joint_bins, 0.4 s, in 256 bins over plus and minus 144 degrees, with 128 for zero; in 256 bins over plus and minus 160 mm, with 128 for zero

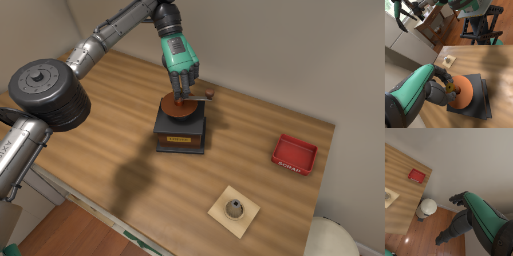R joints 105 57 -57 124 -101 104 -119, 441 -171 1131, 0 0 -100, 100 0 0, 96, tips 15 -12 123, 21 106 124, 4 106 125, -13 107 122, -28 104 102. L joints 111 37 -101 27 131 -114 -113, 566 369 1017, 0 0 -100, 38 92 0, 23, tips 15 -28 125, 24 -66 126, 6 -66 126, -10 -40 66, -21 -39 60. Torso joints 210. Base. Camera 270 3 1429, 43 46 -78, 70 -71 -3

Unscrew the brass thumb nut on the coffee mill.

128 128 128 128 128 128 128 255 128 128 128 128 128 128 128 128 128 128 128 128 128 128 128 132 141 125 148 132 145 150 13 129 114 123 127 134 126 128 134 125 128 128 125 129 128 125 129 128 128 128
